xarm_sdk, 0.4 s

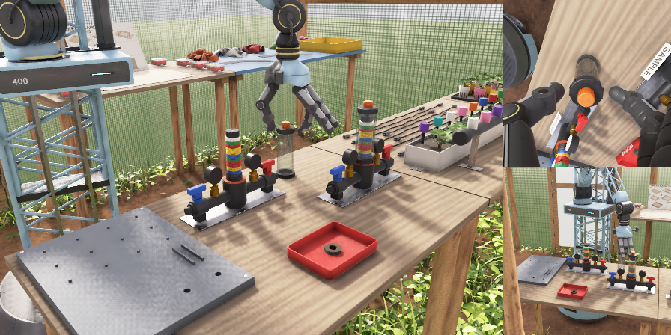R 484 557 128, 0 -1 -100, 77 64 -1, 62, tips 0 -44 176, 30 122 159, 0 41 178, -30 124 157. Camera 1447 -19 459, -83 41 -37, 45 89 -2
arm.set_servo_cartesian([483.6, 557.2, 127.8, -179.6, 0.2, 130.1])
arm.set_gripper_position(346)
arm.move_thumb(0.0, -44.0, 175.7)
arm.move_index(30.3, 122.2, 159.3)
arm.move_middle(0.0, 41.2, 178.2)
arm.move_ring(-30.3, 124.3, 157.3)

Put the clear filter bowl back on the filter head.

arm.set_servo_cartesian([484.2, 557.0, 122.6, -179.6, 0.2, 130.6])
arm.move_thumb(0.0, -44.1, 175.6)
arm.move_index(30.3, 125.7, 155.9)
arm.move_middle(0.0, 41.6, 178.3)
arm.move_ring(-30.3, 124.4, 157.2)
